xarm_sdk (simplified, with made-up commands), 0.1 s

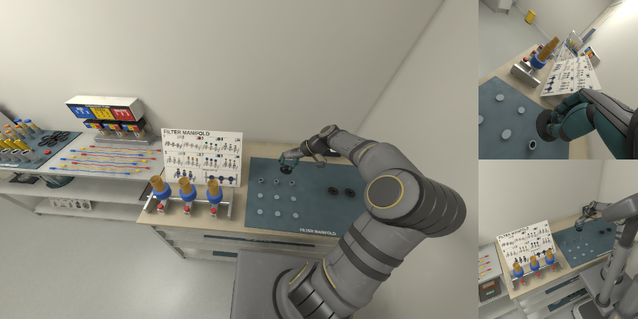R 485 14 1029, 1 0 -100, 25 97 0, 10, tips 12 27 104, 18 50 106, 3 50 105. Base. Camera 19 167 1550, 68 8 -73, 11 -99 0
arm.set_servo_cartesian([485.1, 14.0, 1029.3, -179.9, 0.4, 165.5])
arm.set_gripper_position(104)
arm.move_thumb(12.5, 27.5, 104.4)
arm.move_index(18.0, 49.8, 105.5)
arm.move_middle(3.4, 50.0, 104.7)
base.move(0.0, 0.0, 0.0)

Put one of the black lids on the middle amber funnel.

arm.set_servo_cartesian([469.3, 80.2, 1041.0, -180.2, -0.2, 169.5])
arm.set_gripper_position(0)
arm.move_thumb(13.4, 33.2, 102.8)
arm.move_index(17.6, 44.3, 103.7)
arm.move_middle(3.5, 48.9, 104.3)
